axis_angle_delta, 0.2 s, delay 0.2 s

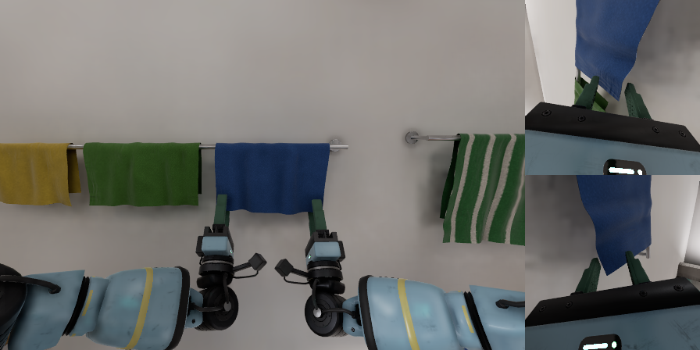R 696 -121 1254, 71 0 71, -71 0 71, 44. L 698 90 1265, 70 0 71, 71 0 -70, 45. Base. Head 0 10. Camera 176 0 1430, 98 0 -18, 0 -100 0

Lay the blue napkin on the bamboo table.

right position: 0.1 0.0 0.7; rotation: -0.46 0.88 -0.13 0.1
left position: 0.1 -0.1 0.7; rotation: 0.57 0.71 -0.40 0.1
